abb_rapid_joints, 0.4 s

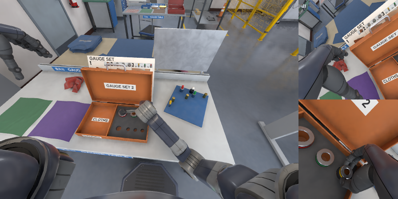R joints -26 24 -26 98 -14 -91 40, 430 71 45, 0 0 -100, 99 15 0, 26, tips 15 26 124, 24 67 125, 6 68 125, -10 42 56, -22 42 51. L joints 89 99 -38 98 99 -103 15, 368 400 413, 0 0 -100, -100 0 0, 96, tips 15 12 123, 21 -106 124, 4 -106 125, -13 -107 122, -28 -104 102. Torso joints 552. Base. Head 5 52. Camera 107 9 606, 61 5 -79, 9 -100 0
T_ROB_R: MoveAbsJ [-25.6,23.8,-26.0,97.8,-14.3,-91.3,39.7], vmax, fine, tool0;
T_ROB_R: g_MoveTo 26.5;
T_ROB_R: Set_thumb [15.4,26.0,124.2];
T_ROB_R: Set_index [23.5,67.3,125.3];
T_ROB_R: Set_middle [6.3,67.5,124.8];
T_ROB_R: Set_ring [-10.4,42.4,56.0];
T_ROB_R: Set_little [-22.0,41.6,50.6];
T_ROB_L: MoveAbsJ [89.3,98.6,-38.1,97.7,98.5,-103.5,15.4], vmax, fine, tool0;
T_ROB_L: g_MoveTo 96.0;
T_ROB_L: Set_thumb [15.1,12.1,123.1];
T_ROB_L: Set_index [21.1,-105.7,124.2];
T_ROB_L: Set_middle [4.0,-106.2,125.3];
T_ROB_L: Set_ring [-12.5,-106.9,121.6];
T_ROB_L: Set_little [-28.1,-104.4,102.2];
Set_torso [551.9];
Set_base [0.0,0.0,0.0];
Set_head [5.0,52.0];

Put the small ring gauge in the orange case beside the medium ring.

T_ROB_R: MoveAbsJ [-25.5,23.2,-26.1,97.3,-14.6,-90.3,39.9], vmax, fine, tool0;
T_ROB_R: g_MoveTo 11.5;
T_ROB_R: Set_thumb [17.2,43.8,119.2];
T_ROB_R: Set_index [22.0,58.0,123.0];
T_ROB_R: Set_middle [6.2,60.4,122.6];
T_ROB_R: Set_ring [-10.4,43.0,56.0];
T_ROB_R: Set_little [-21.3,40.8,50.9];
